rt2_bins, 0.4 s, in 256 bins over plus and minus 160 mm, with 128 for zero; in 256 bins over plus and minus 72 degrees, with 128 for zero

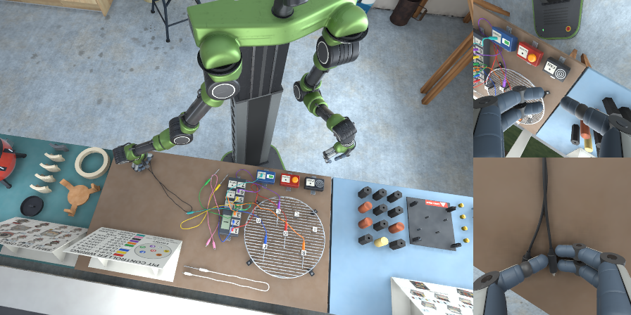R -18 -669 849, 3 -5 -100, 47 -88 6, 10, tips 0 -14 127, 12 13 131, -12 14 130. L 335 227 1083, 12 -30 -95, 10 95 -29, 22, tips 0 20 130, 12 -19 131, -12 -19 130. Base. Camera 749 -367 2389, -39 12 -91, 30 96 0

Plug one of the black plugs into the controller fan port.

0 128 128 128 128 128 128 243 128 130 126 128 126 126 128 126 127 128 128 128 128 128 128 209 128 128 128 128 128 128 128 128 128 128 128 128
